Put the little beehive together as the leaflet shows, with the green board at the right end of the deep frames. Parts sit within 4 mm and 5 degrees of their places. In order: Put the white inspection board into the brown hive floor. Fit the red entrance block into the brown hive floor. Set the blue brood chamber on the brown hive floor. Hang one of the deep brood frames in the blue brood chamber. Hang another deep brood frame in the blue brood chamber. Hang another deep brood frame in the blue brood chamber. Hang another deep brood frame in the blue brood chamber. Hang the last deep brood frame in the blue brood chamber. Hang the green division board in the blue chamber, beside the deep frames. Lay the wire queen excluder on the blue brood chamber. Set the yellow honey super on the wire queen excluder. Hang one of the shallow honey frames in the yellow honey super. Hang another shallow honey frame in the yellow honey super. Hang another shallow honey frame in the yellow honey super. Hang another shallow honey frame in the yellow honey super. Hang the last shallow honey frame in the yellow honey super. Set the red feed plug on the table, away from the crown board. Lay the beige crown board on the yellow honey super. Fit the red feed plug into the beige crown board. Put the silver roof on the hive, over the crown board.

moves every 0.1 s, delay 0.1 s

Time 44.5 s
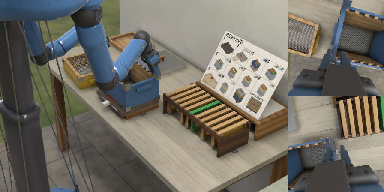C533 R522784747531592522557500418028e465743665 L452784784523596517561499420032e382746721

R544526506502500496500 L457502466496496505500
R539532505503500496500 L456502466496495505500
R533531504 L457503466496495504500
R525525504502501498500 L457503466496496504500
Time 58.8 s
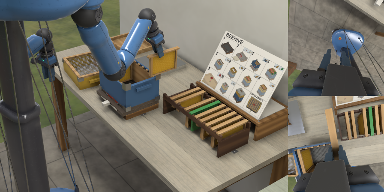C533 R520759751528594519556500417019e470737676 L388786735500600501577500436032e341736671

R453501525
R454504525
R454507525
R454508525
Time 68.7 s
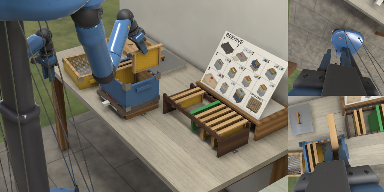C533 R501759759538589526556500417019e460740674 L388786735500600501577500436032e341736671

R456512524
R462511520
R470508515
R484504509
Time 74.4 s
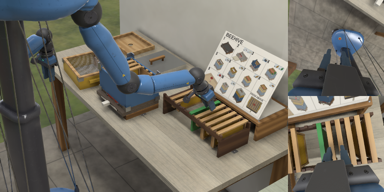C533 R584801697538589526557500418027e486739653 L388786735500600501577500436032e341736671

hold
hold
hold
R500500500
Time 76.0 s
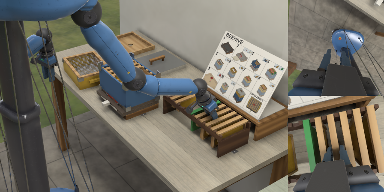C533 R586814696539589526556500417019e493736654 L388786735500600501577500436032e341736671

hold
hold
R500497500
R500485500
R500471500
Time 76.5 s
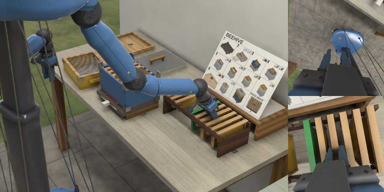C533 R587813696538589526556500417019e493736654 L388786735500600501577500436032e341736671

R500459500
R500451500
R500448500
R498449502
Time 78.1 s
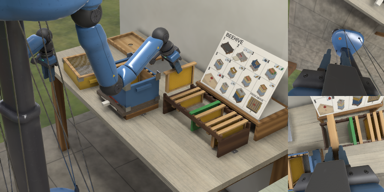C533 R541765726539589526556500417019e468744657 L388786735500600501577500436032e341736671

R455487529
R455488529
R455490529
R454493529
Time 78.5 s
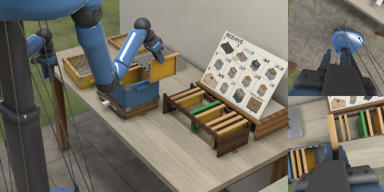C533 R522760739539589526556500417019e464744662 L388786735500600501577500436032e341736671

R454497530
R454502529
R455507529
R456513527
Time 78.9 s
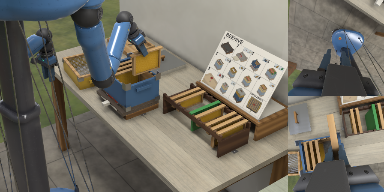C533 R502759753539588526556500417019e459742669 L388786735500600501577500436032e341736671

R463514523
R471513518
R484508510
hold
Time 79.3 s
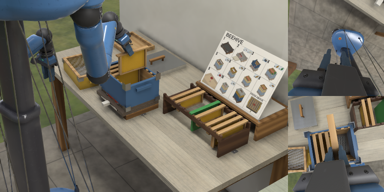C533 R485764764539589526556500417019e454741674 L388786735500600501577500436032e341736671

hold
hold
hold
hold
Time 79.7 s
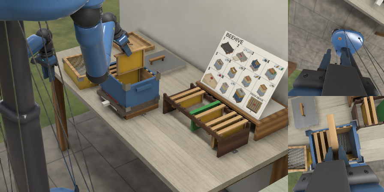C533 R484765764538589526556500417019e454741674 L388786735500600501577500436032e341736671

R499511500500499500500
R499525500500499499500
R499536500
R499542500
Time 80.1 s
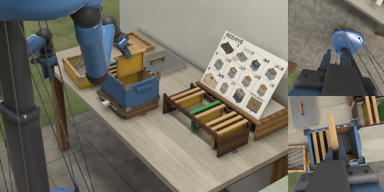C533 R484771764539588526557500418019e454741673 L388786735500600501577500436032e341736671

R500544499
R500540499
R499531499
R499522499
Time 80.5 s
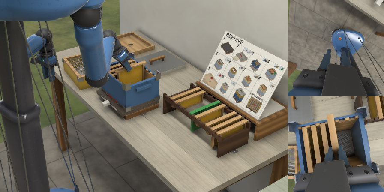C533 R484789764539588526557499418019e453743670 L388786735500600501577500436032e341736671

R499516500
R500513500
R500508499
R500502499
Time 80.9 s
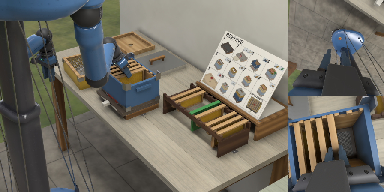C533 R484797764539588526557500418019e453743669 L388786735500600501577500436032e341736671

hold
hold
R499500500500500500510
R499500500500500500508
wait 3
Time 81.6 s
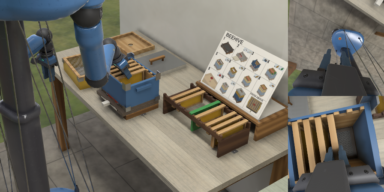C533 R484798764539588526557500418024e453743669 L388786735500600501577500436032e341736671

hold
R501492500
R501478500
R509473493
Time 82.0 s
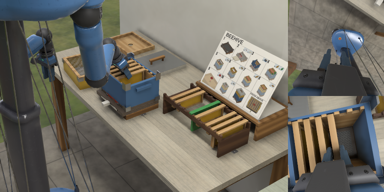C533 R483797764539588526557500418027e453743669 L388786735500600501577500436032e341736671

R525478482
R538488473
R544497469
R546503468
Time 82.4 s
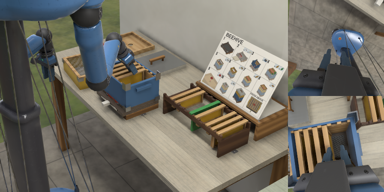C533 R493788757539588527557500418027e455744664 L388786735500600500577500436032e341736671

R546504468500500500500
R545504468
R544504468
R545505468
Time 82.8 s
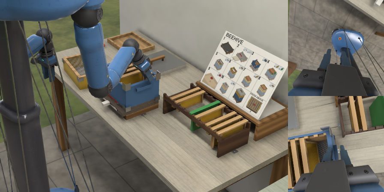C533 R513789743538588527557500418027e458746655 L388786735500600501577500436032e341736671

R545506467
R545506467
R545507468
R545507468
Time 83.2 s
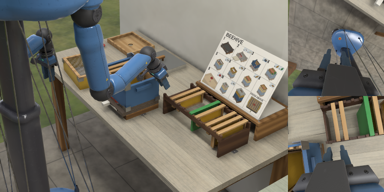C533 R532792728538588527557500418027e460747650 L388786735500600501577500436032e341736671

R545506468
R545505468
R545505468500501500500
R544506468
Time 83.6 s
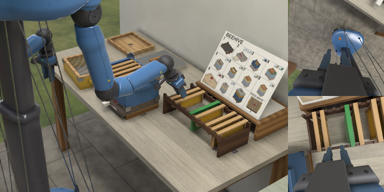C533 R552795713538588527557500418027e466746650 L388786735500600501577500436032e341736671

R544506468
R545506468
R545506468
R545506468
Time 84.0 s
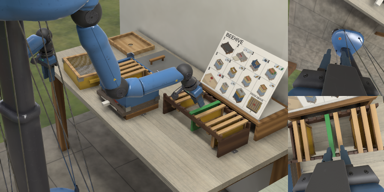C533 R572798699538589527557501418027e477744650 L388786735500600501577500436032e341736671

R545506468
R541505470
R534504475
R523502483
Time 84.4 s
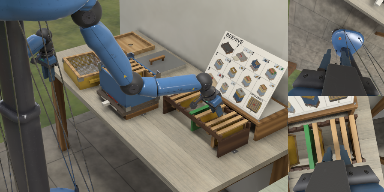C533 R591801684538589527557501418027e492737649 L388786735500600501577500436032e341736671

R510500493
hold
R499499501
hold
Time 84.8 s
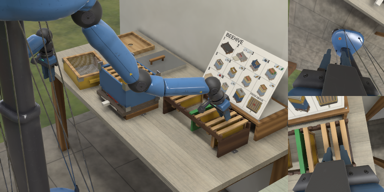C533 R597801680538589527557500418027e498734648 L388786735500600501577500436032e341736671

hold
R500513500
R500526501
R500528501
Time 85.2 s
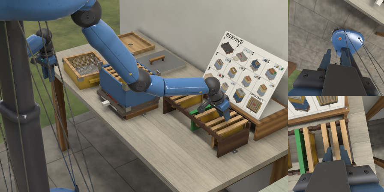C533 R597803680538588526556500417027e498734648 L388786735500600501577500436032e341736671

R500524500
R500514500
hold
hold
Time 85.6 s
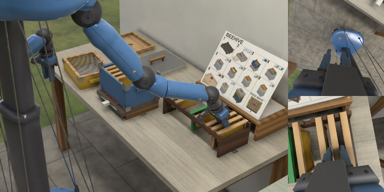C533 R597814680538589527556500417027e502731649 L388786735500600501577500436032e341736671

R500499499500500500473
R500500500
R500500500
hold
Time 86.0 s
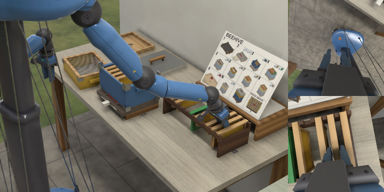C533 R597814680538588527557500417027e502731649 L388786735500600501577500436032e341736671

hold
hold
hold
hold
hold
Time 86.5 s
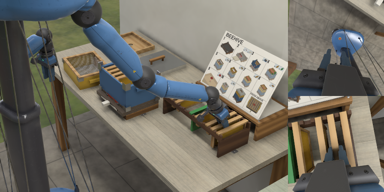C533 R597814680538588527556500417019e502731649 L388786735500600501577500436032e341736671

hold
R500497500
R500485500
R500471500
R499459500
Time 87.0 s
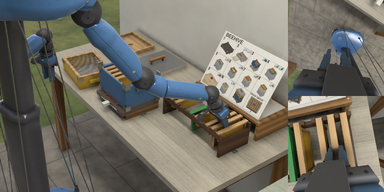C533 R597811680538588526556500417019e501732649 L388786735500600501577500436032e341736671

R500451501
R500447501
R498449502
R486459510
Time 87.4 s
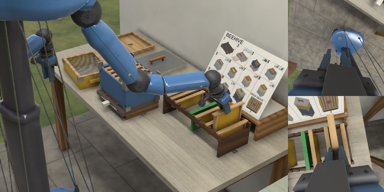C533 R597790680539588526556500417019e496735648 L388786735500600501577500436032e341736671

R472470520
R462480527
R457486530
R455489530
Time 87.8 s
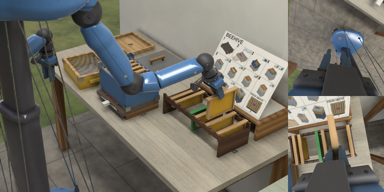C533 R587776688539588526556500417019e488739650 L388786735500600501577500436032e341736671

R455490530
R456490530
R457490530
R456490530
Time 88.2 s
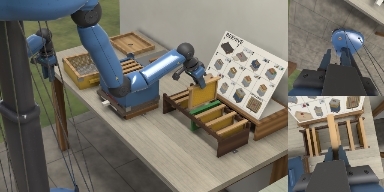C533 R567771701539588526556500417019e476743651 L388786735500600501577500436032e341736671

R456490530
R456490531
R456489531
R456490530
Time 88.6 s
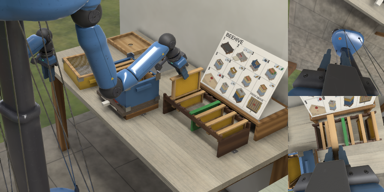C533 R548767715539588526556500417019e468745653 L388786735500600501577500436032e341736671

R457490529
R457490529
R456489530
R456489530
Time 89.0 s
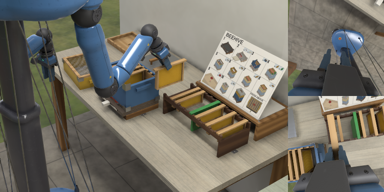C533 R529762728539588526556500417019e463746655 L388786735500600501577500436032e341736671

R457490530
R457493530
R456497530
R456503529
